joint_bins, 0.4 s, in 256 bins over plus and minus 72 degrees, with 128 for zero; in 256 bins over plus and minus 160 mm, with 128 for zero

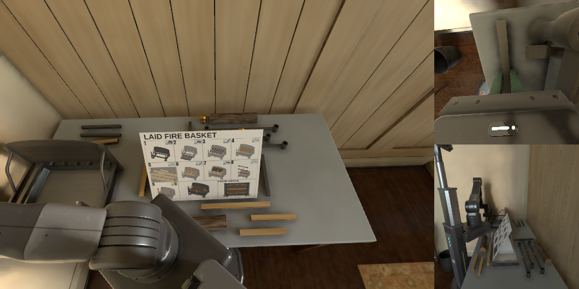R joints -40 66 86 0 28 0, 485 274 16, 0 0 -100, 64 -76 0, 15. Torso joints 520. Base. Camera -124 -53 809, 34 -43 -83, -78 -62 0

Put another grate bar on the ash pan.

128 112 132 128 140 128 0 128 128 128 128
